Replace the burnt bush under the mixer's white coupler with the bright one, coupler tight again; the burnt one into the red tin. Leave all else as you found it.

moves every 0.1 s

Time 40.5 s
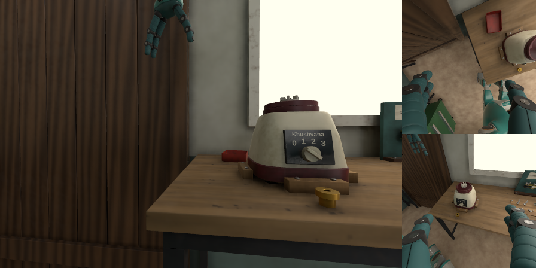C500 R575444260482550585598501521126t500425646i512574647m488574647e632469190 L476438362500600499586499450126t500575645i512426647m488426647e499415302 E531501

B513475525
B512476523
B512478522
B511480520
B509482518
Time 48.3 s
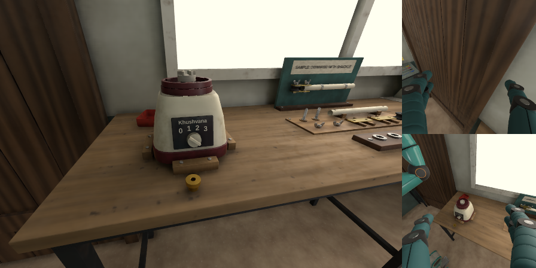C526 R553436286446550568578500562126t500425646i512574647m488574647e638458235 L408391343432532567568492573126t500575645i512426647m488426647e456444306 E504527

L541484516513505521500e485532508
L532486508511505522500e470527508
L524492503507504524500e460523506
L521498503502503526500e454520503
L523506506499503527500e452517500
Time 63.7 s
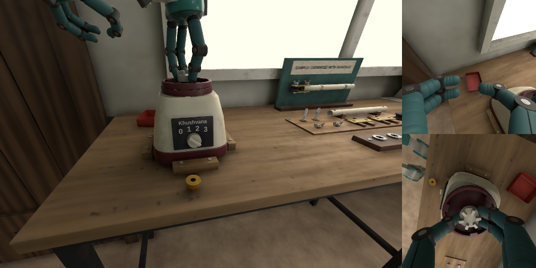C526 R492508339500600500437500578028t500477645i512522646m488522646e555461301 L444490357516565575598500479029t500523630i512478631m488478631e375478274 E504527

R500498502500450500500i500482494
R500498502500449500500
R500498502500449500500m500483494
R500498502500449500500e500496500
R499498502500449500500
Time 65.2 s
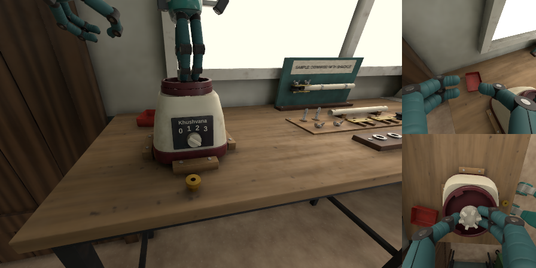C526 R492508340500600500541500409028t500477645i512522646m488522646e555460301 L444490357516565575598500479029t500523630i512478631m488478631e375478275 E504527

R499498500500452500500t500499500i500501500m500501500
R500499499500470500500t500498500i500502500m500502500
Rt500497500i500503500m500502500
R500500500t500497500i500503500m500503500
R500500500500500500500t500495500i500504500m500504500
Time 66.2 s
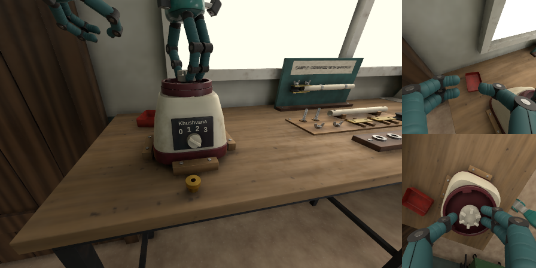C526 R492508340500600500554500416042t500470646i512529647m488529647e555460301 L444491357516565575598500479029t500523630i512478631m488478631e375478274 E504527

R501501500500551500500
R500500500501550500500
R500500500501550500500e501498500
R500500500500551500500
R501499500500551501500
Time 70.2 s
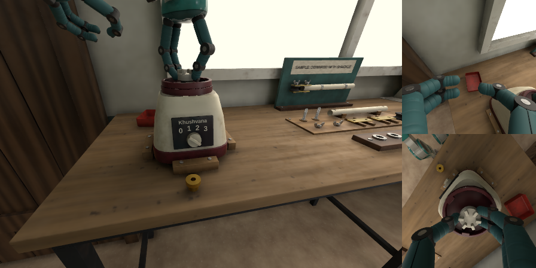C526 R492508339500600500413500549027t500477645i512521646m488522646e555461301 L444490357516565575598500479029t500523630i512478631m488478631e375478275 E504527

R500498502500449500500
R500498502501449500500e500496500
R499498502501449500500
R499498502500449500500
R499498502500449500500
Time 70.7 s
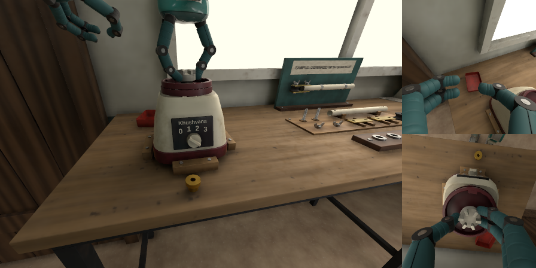C526 R493508340500600500410500456027t500477645i512521646m488522646e555461301 L444490357516565575598500479029t500523630i512478631m488478631e375478275 E504527

R499498502500449500500
R498498502500449500500e500495499
R498498501500449500500
R498498501500448500500
R498498501500448500500
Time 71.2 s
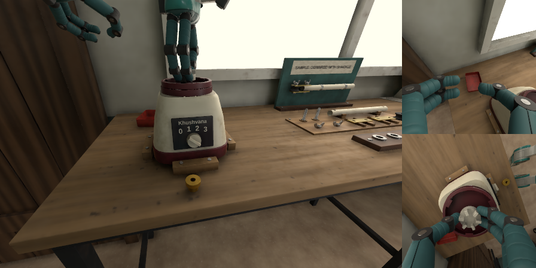C526 R492508340500600500485500401027t500477645i512521646m488522646e555460301 L444490357516565575598500479029t500523630i512478631m488478631e375478274 E504527

R498498500500449500500
R498498500500449500500t500517494i500487496m500485495
R498498500500449500500t500506498i500496499m500495499e499496500
R499498499500452500500t500499500i500501500m500501500
R499498499500470500500t500498500i500502500m500502500
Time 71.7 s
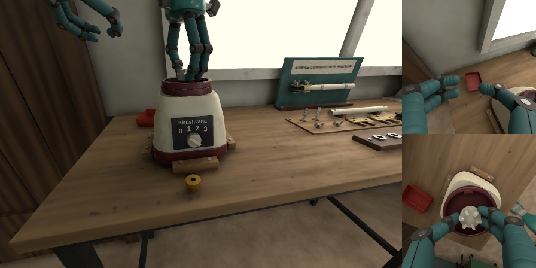C526 R492508340500600500571500430030t500476645i512523647m488524647e555460301 L444490357516565575598500479029t500523630i512478631m488478631e375478275 E504527

Rt500497500i500503500m500503500
Rt500497500i500503500m500503500
Rt500496500i500504500m500504500
hold
R500500500500503500500
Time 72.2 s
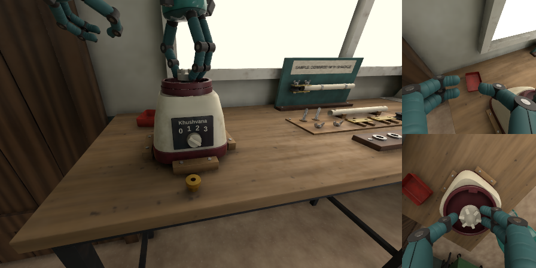C526 R492507340500600500577501437040t500471645i512528647m488529647e555459301 L444490357516565575598500479029t500523630i512478631m488478631e375478275 E504527

R501500500500521500500
R501500500500541500500
R501501500500550500500e500499500
R500500500500550500500
R500499501500551500500
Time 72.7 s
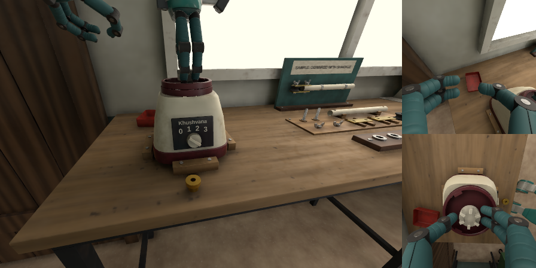C526 R492507340500600500519500402042t500470645i512529647m488529647e555460301 L444490357516565575598500479029t500523630i512478631m488478631e375478274 E504527

R500501500500551500500
R500500500500551500500e502499499
R501500500500551500500
R501499500500551500500
R500500499500551500500
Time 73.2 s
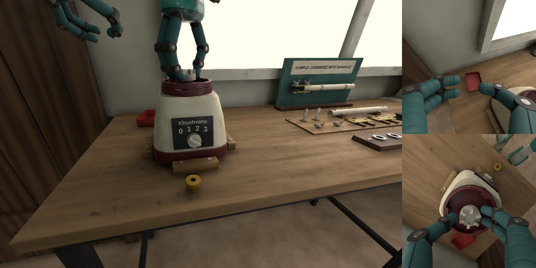C526 R492507340500600500430500429042t500470645i512529647m488529647e555460301 L444490357516565575598500479029t500523630i512478631m488478631e375478274 E504527

R500500499501551501500
R500500500501551500500e503499499
R500500500500551500500
R500500500500551500500
R500501500500550501500
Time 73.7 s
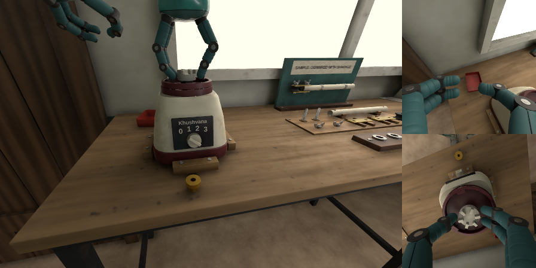C526 R492507340500600500402500517042t500470645i512529647m488529647e555461301 L444490357516565575598500479029t500523630i512478631m488478631e375478274 E504527

R500500500500550501500e501499500
R500500499500551500500
R500499499500551500500
R499501500500551500500
R499500500500551500500e500499500
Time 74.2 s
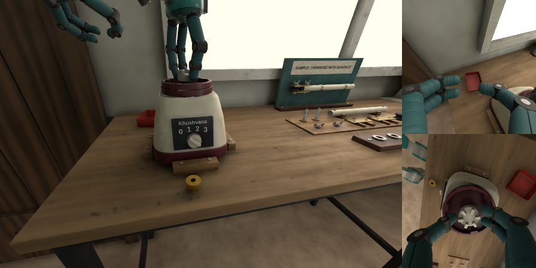C526 R492508340500600500458500591042t500470645i512529647m488529647e555461301 L444491357516565575598500479029t500523630i512478631m488478631e375478274 E504527

R499500500500551500500
R500499500501551500500
R500499500501551500500
R500500500500551501500t500504501i500495500m500495500
R499501500500551501500m500494500e500500500
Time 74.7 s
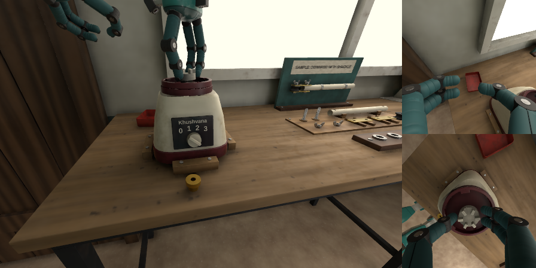C526 R492507340500600500550500586040t500471645i512528647m488529647e555462301 L444490357516565575598500479029t500523630i512478631m488478631e375478275 E504527

R500501500500547500500t500505500i500495500m500494500
R500499500500530500500t500506500i500495500m500494500
R500500500t500502500i500498500m500498500
Rt500512496i500492497m500490497
Rt500522490i500484494m500482493
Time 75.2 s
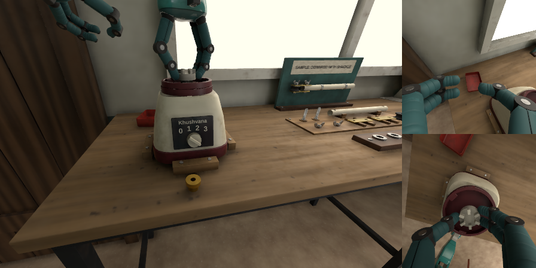C526 R492507340500600500583500555031t500475646i512523647m488524647e555462301 L444490357516565575598500479029t500523630i512478631m488478631e375478275 E504527

R500500500500496500500t500525489i500482493m500480492
R500499500500479500500t500523490i500484494m500481493
R501498500500460500500t500524490i500483494m500480493
R501498500500451500500t500525489
R501498500500449500500e501495500
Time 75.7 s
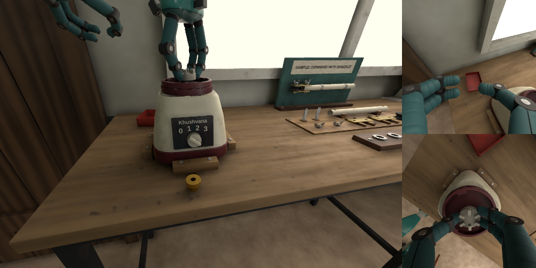C526 R492508339500600500546500589027t500477645i512521646m488522646e555462301 L444490357516565575598500479029t500523630i512478631m488478631e376478275 E504527

R501498500500449500500
R501498500500449500500
R501498501499449500500
R501498501499449500500
R501498501500449500500
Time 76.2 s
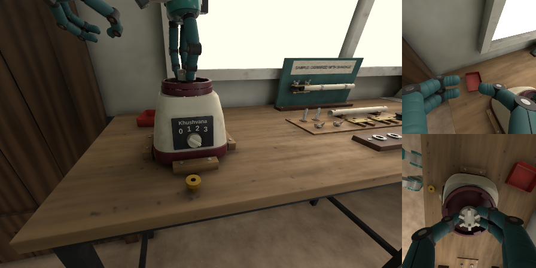C526 R492508339500600500453500588027t500477645i512520646m488522646e555462301 L444490357516565575598500479029t500523630i512478631m488478631e376478274 E504527

R501498501500449500500e501495500
R501498502499449500500
R501498502499449500500
R500498502500450500500
R500498502500450500500
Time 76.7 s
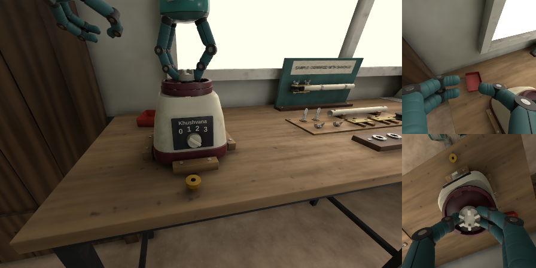C526 R492508339500600500401500512027t500477645i512521646m488522646e555461301 L444490357516565575598500479029t500523630i512478631m488478631e375478274 E504527

R500498502500449499500e500495499
R500498502500449499500
R499498502500449500500
R499498502500449500500
R499497502500449500500
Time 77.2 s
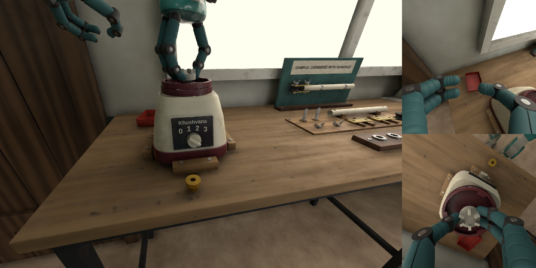C526 R492508340499600500433499426027t500477645i512521646m488522646e555461301 L444490357516565575598500479029t500523630i512478631m488478631e375478275 E504527

R499497501501449499500
R499498501501449499500e500495499
R498498501500449500500
R498497501500449500500
R498497500501449500500t500518493i500488496m500485496
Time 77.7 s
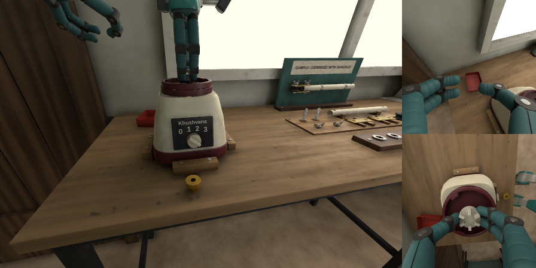C526 R492508340500600499523499403027t500477645i512521646m488522646e555460301 L444490357516565575598500479029t500523630i512478631m488478631e375478274 E504527

R498498500501449500500t500506498i500496499m500495499
R499498500501452500500t500499500i500501500m500501500e500496500
R499498500501470500500t500498500i500502500m500502500
R499499500500489500500t500497500i500502500m500503500
Rt500497500i500503500m500503500
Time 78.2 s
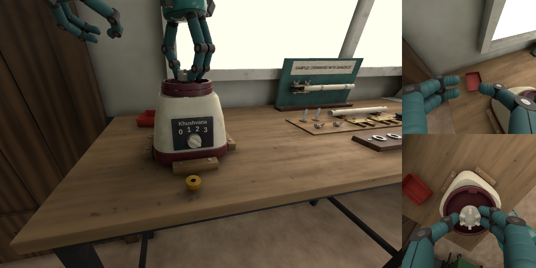C526 R492508340500600500578500437034t500474645i512525646m488525647e555460301 L444491357516565575598500479029t500523630i512478631m488478631e375478274 E504527

Rt500496500i500504500m500504500
Ri500504500
R500500500500504500500
R501500500500522500500i500501500
R501500500500541500500
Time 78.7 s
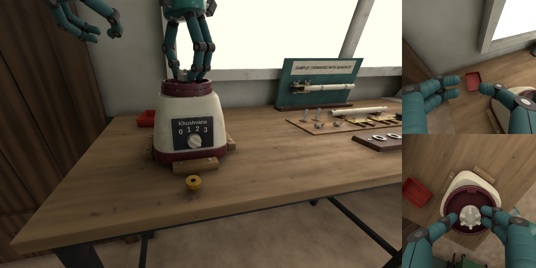C526 R492508340500600500568500427042t500470645i512529646m488529647e554460301 L444491357516565575598500479029t500523630i512478631m488478631e375478274 E504527

R500500500500549500500
R500500500500551500500e501499500
R500500500500551500500
R501499500501551500500
R501499500501551500500
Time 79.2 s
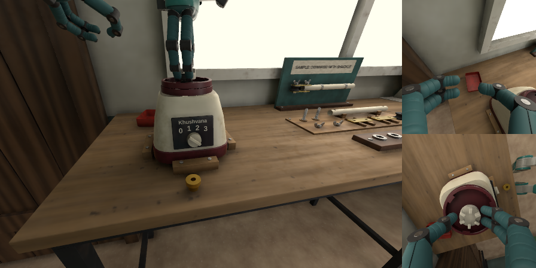C526 R492507340500600501480501402042t500470645i512529646m488529647e555460301 L444490357516565575598500479029t500523630i512478631m488478631e375478275 E504527

R501500500500551500500e501499499
R500501500500551501500
R500500500500551501500
R500501499500551500500
R500500499500551500500e500498500
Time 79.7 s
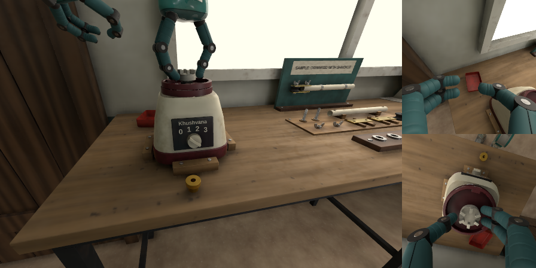C526 R492507340500600500408500461042t500470645i512529646m488529647e555461301 L444491357516565575598500479029t500523630i512478631m488478631e375478274 E504527

R500500499500551500500
R500499500500551500500
R500500500500551501500
R500500500500551501500
R500500500500551500500e500499500
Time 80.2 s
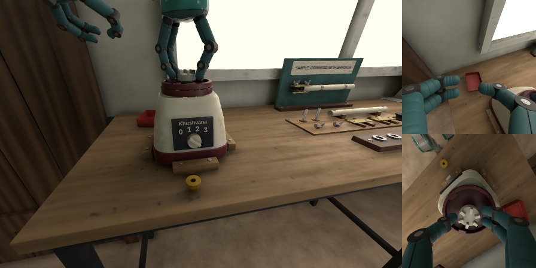C526 R492508340500600500416500554042t500470645i512529646m488529647e555461301 L444491357516565575598500479029t500523630i512478631m488478631e375478274 E504527

R499500499500551500500
R499500500500551500500
R500500500500551500500
R500500500500551500500e501499500
R500500500500551500500
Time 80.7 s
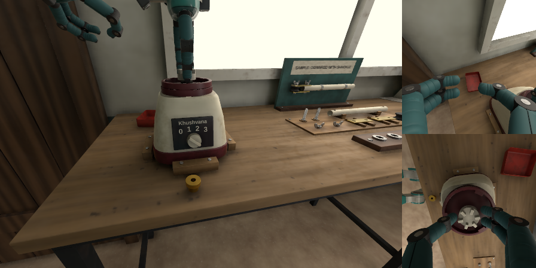C526 R492507340500600500496500600042t500470645i512529646m488529647e555461301 L444490357516565575598500479029t500523630i512478631m488478631e375478274 E504527

R500500500501551500500
R499499500501551500500t500504500i500496500m500496500
R499500500500551500500t500505500i500495500m500490500
R499500500500548501500t500505500m500495500e500499500
R500501500500530500500t500505500i500495500m500495500
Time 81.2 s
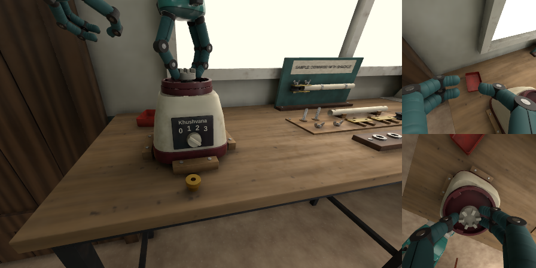C526 R492507340500600500579500561034t500474646i512525646m488525647e554461301 L444490357516565575598500479029t500523630i512478631m488478631e375478275 E504527

R500500500500510500500t500501500i500495500m500500499
R500500500i500500501m500499500
Rt500512496i500492497m500490497
R500500500500496500500t500523491i500484494m500482494
R500500500500479500500t500526489i500481493m500479493
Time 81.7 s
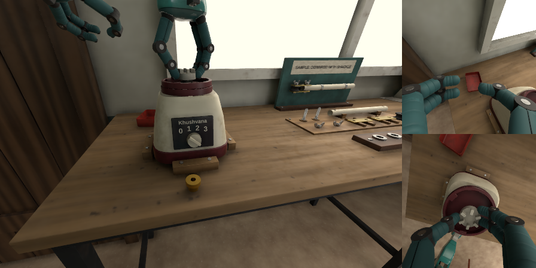C526 R492507340500600500583500556029t500476645i512522646m488523646e554461301 L444490357516565575598500479029t500523630i512478631m488478631e375478275 E504527

R500499500500460500500
R501499500500451500500t500525489i500482494m500480493
R501499500500449500500
R501499500500449500500t500526489e501495500
R501499500500449499500t500527488i500481493m500479492
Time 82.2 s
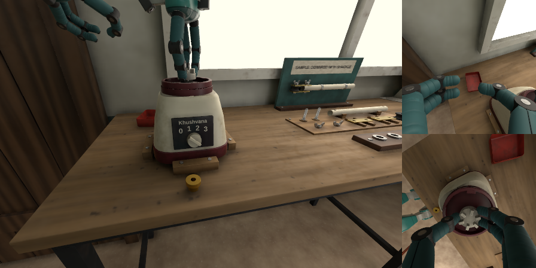C526 R492508339500600500511500599028t500477645i512521646m488522646e555461301 L444490357516565575598500479029t500523630i512478631m488478631e375478274 E504527

R501498501500449499500
R501499501500449500500
R501499501499449500500
R501498502499449500500t500526489i500482494m500480493
R501498502500449499500e499495500
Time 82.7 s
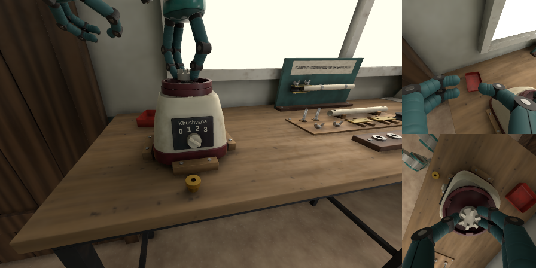C526 R492508339500600500424500565028t500476645i512521646m488522646e555461301 L444491357516565575598500479029t500523630i512478631m488478631e375478274 E504527

R501498502501449500500
R500498502500449500500
R500499502500449499500
R500499502500449499500
R500498502500449500500e499496500
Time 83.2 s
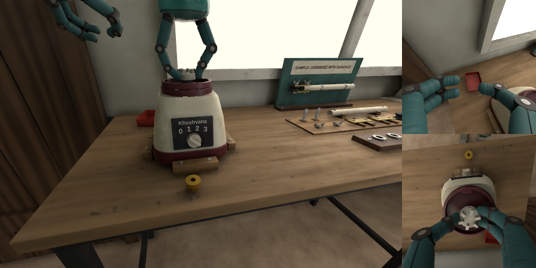C526 R492507339500600500403500476028t500477645i512521646m488522646e555461301 L444490357516565575598500479029t500523630i512478631m488478631e375478275 E504527

R499499502500449500500
R499499502501449500500
R499498502501449500500
R498498502500449500500
R498499501500449500500e498496500
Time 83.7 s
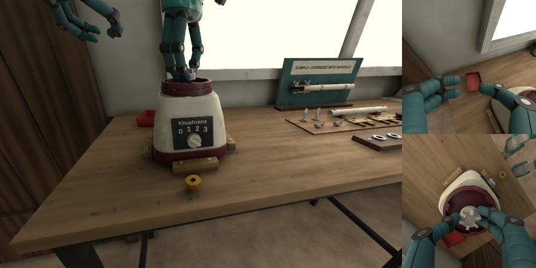C526 R492507340500600500465499406028t500477645i512522646m488522646e555461301 L444491357516565575598500479029t500523630i512478631m488478631e375478274 E504527

R498499501501449500500
R498498500501449500500t500524490i500482494m500481493
R498497500501449500500
R498497500500449500500
R498496500500452500500e500495499
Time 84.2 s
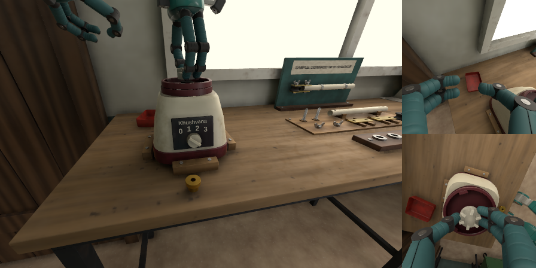C526 R492507340500600500557500418027t500478645i512522646m488522646e554460301 L444490357516565575598500479029t500523630i512478631m488478631e375478274 E504527

R499497500500470500500
hold
R501501500500499500500
hold
R500499500500500500500
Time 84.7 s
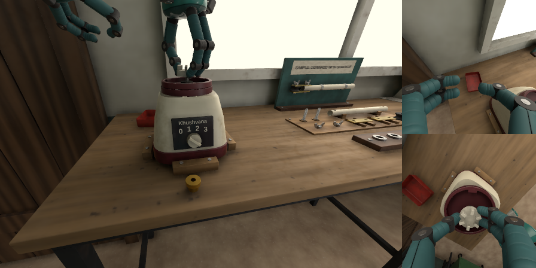C526 R492506340500600500576500436027t500478645i512522646m488522646e555459301 L444490357516565575598500479029t500523630i512478631m488478631e375478274 E504527

R500495500
R500490500t500522491
R500486500
R501482500 L501500500
R507479500500502500500 L508501497498501502500
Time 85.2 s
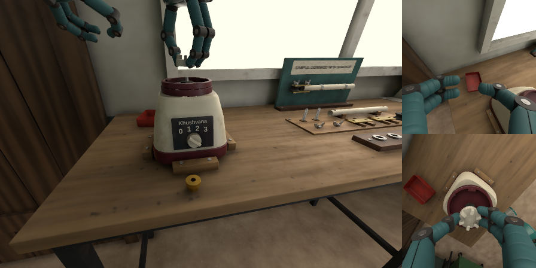C526 R492500340500600500577500436027t500477645i512522646m488522646e554456301 L444490357516565575598500479029t500523630i512478631m488478631e376478275 E504527

R516480500500504500500 L517502494494501503500
R526486500501508500500 L526502492490502504500
R533493500502511500500 L532503491486503506500
R536498499505513500500 L536504489484503507500
R536499499509513500500e543499493 L538504487484503507500
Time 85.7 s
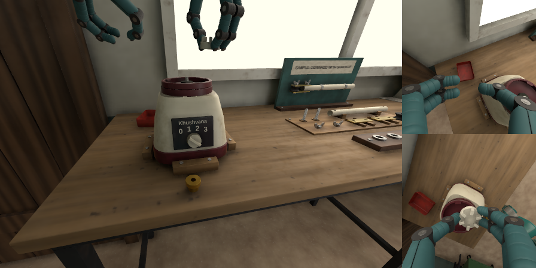C526 R506494340500600505565503424027t500477645i512522646m488522646e568454300 L458493352512580559597504475029t500523630i512478631m488478631e389477289 E504527

R536499499511513501500e545498490 L539504487484503506500
R536499498511513502500 L539504487484504506500e540485526
R536500498511513502500 L539505487484504506500e537477522
R536499499512513503500 L538504487485504506500e535473518
R536500499512513503500 L536506488484504505500e536475515
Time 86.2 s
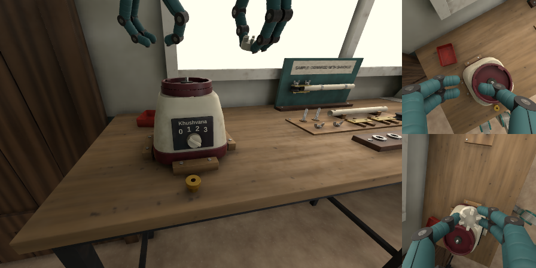C526 R526494340500596527544524413027t500477645i512522646m488522646e592454293 L479496344505595532594506466029t500523630i512478631m488478631e410468303 E504527

R536499499512512503500 L533506490484504505500e535477512
R536499499512512504500 L527509492484504504500e532483509
R536500499512512505500 L519512495485504504500e526488506
R536499499512512506500 L510514498488503503500e517492503
R535500499512512506500 L503515500492502501500e509500502
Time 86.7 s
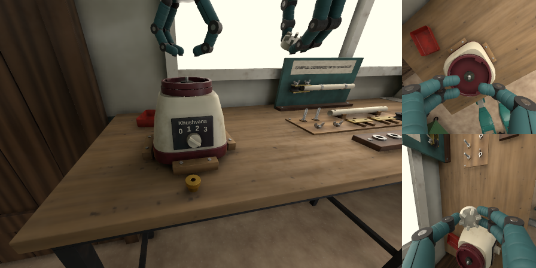C526 R546493340501588548520547414027t500478645i512522646m488522646e612455281 L492501340499600504591503459029t500523630i512478631m488478631e426459307 E504527

R532500499513511507500 L500509500496501500500
R528501499512511507500
R522500499512510507500
R515500499512509507500
R510500499509507506500
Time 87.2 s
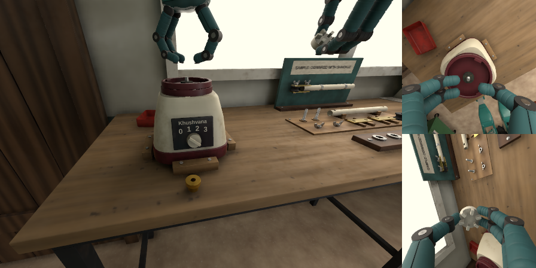C526 R560493340502574567496567426027t500478645i512522646m488522646e625457266 L492504340499600501591501458029t500523630i512478631m488478631e426460308 E504527

R508500500505504504500
hold
R501500500501500500500
hold
hold
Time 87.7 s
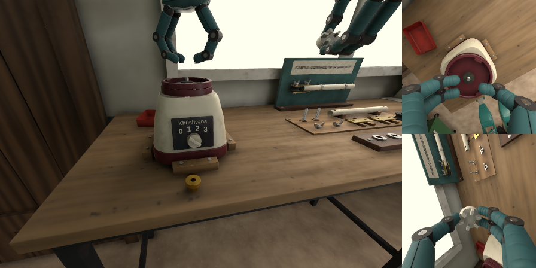C526 R562492340502571571491571430027t500478645i512522646m488522646e627457263 L492504340499600501591501458029t500523630i512478631m488478631e427460308 E504527

L498510499
L496518498
L497518498
L499513499
L500512500
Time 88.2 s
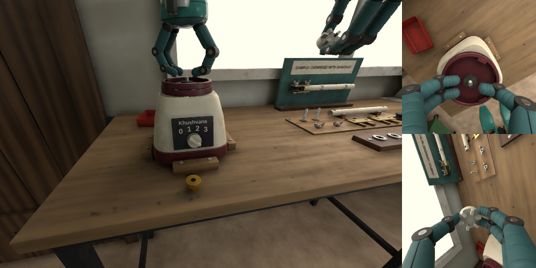C526 R562492340502571571492571430027t500478645i512522646m488522646e627457263 L491511339499600501591501458029t500523630i512478631m488478631e425464307 E504527

L500511500
hold
L500502500
Lt500497500i500504500m500504500
Li500505500m500505500
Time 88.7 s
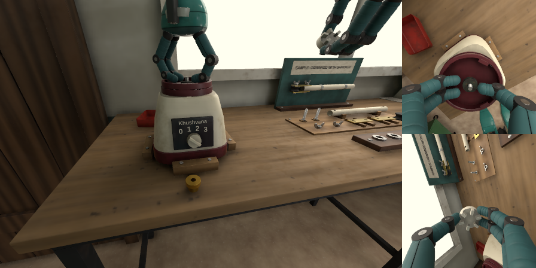C526 R562492340502571571492571430027t500478645i512522646m488522646e627457263 L491513339499600501591501458025t500522629i512479631m488480631e424466307 E504527

Lt500496500i500505500m500505500
Lt500501500i500505500m500505500
Lt500502500i500505500m500505500
Li500505500m500505500
Li500505500m500505500
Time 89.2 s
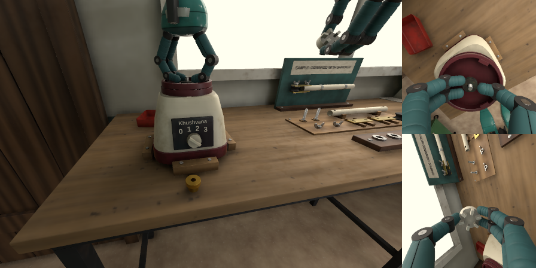C526 R562492340502571571492571430027t500478645i512522646m488522646e627457263 L491513339498600501591502458019t500522630i512487631m488485631e424466307 E504527

L500501500500500500500i500505500m500505500
R500500500 L500501500i500501500m500502500
Lt500496499i500501499m500501499
Lt500494498i500503498m500502498
Lt500494498m500503498
Li500504497
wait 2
L500497500
L500494500
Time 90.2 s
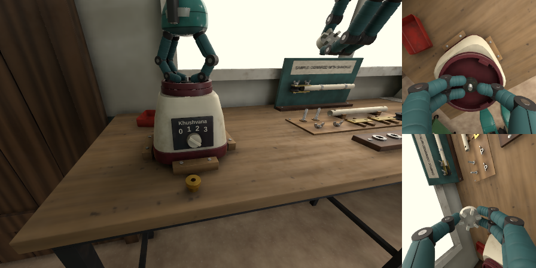C526 R562493340502571571492571430027t500478645i512522646m488522646e627457263 L491513339498600501591502458017t500521629i512487631m488486631e425465307 E504527

L500491500
L500490500
L500490500
L500490500
L500491500
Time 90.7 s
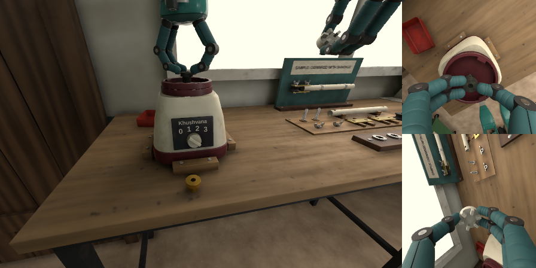C526 R562492340502571571492571430027t500478645i512522646m488522646e627457263 L491508339498600501591502458017t500521630i512488631m488487631e425463307 E504527

L500490501
L497483505
L491478511501499500500e496479498
L480486523505496500500e488478496
L470497535509492500500e482490495
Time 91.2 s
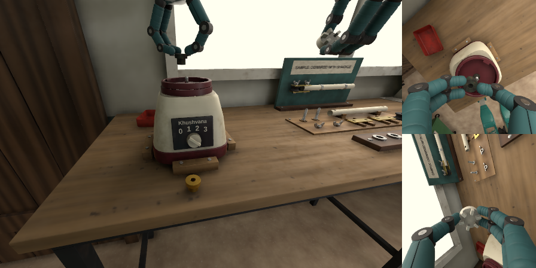C526 R562492340502570571491571430027t500478645i512522646m488522646e626457263 L486500344498600504592503460017t500521630i512488631m488487631e423456307 E504527

L466504540511490499500e480500495
L466509540512490498500e478504494
L469516537513490498500e479512494
L471525534513489497500e479519494
L476535528513489497500
